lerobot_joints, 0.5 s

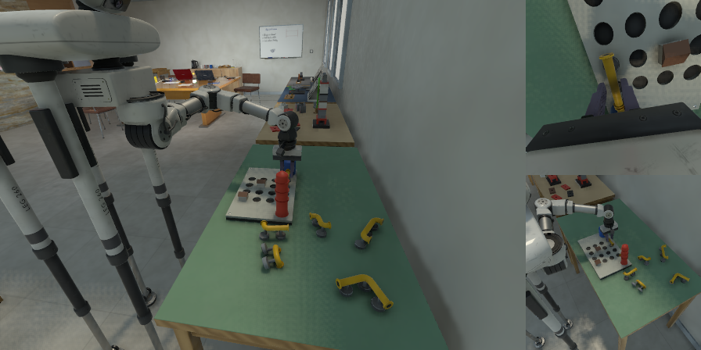R joints -82 96 99 111 88 79 65, 657 213 67, 1 0 -100, -100 6 -1, 27. Torso joints 621. Base. Camera 664 -664 538, -11 87 -47, 99 10 -3
{"j1.pos": -81.6, "j2.pos": 96.2, "j3.pos": 99.0, "j4.pos": 110.7, "j5.pos": 87.7, "j6.pos": 79.1, "j7.pos": 65.2, "grip.pos": 24, "t1.pos": 621.2, "forward.pos": 0.0, "left.pos": 0.0, "turn_left.pos": 0.0}

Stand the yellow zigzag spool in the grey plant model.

{"j1.pos": -66.7, "j2.pos": 97.5, "j3.pos": 96.0, "j4.pos": 107.1, "j5.pos": 84.6, "j6.pos": 81.7, "j7.pos": 45.1, "grip.pos": 30, "t1.pos": 621.1, "forward.pos": -0.1, "left.pos": 0.0, "turn_left.pos": 0.0}
